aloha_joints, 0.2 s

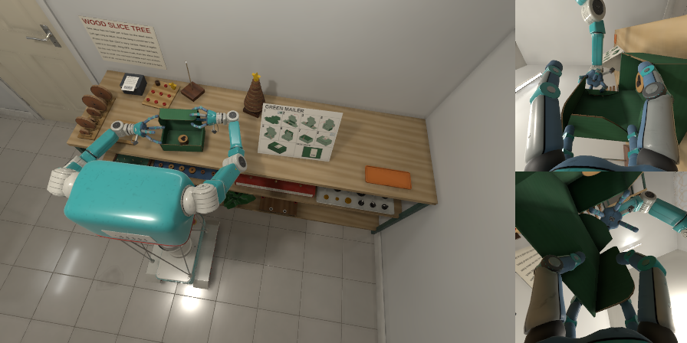R joints 50 23 -21 51 126 -81 -110, 557 -87 976, -9 100 -1, -38 -2 93, 61, tips 0 -38 124, 37 0 123, 0 36 123, -36 0 123. L joints 28 33 -29 82 134 -58 -46, 478 96 929, 8 -99 6, -69 -10 -71, 126, tips 0 71 124, 73 0 123, 0 -73 123, -73 0 123. Torso joints 439. Base. Camera -318 -480 2176, 45 1 -90, 12 -99 5
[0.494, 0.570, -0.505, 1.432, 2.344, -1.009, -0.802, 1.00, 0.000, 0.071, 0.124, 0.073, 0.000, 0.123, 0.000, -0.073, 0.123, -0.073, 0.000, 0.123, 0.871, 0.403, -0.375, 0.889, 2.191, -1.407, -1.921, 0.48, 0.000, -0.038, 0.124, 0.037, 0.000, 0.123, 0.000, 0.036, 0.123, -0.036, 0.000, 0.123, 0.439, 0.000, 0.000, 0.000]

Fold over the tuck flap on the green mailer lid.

[0.492, 0.566, -0.519, 1.399, 2.330, -1.027, -0.813, 1.00, 0.000, 0.095, 0.110, 0.073, 0.000, 0.123, 0.000, -0.072, 0.123, -0.091, 0.000, 0.112, 0.880, 0.397, -0.395, 0.850, 2.198, -1.412, -1.927, 0.34, 0.000, -0.036, 0.123, 0.037, 0.000, 0.123, 0.000, 0.026, 0.121, -0.037, 0.000, 0.123, 0.438, 0.000, 0.000, 0.000]
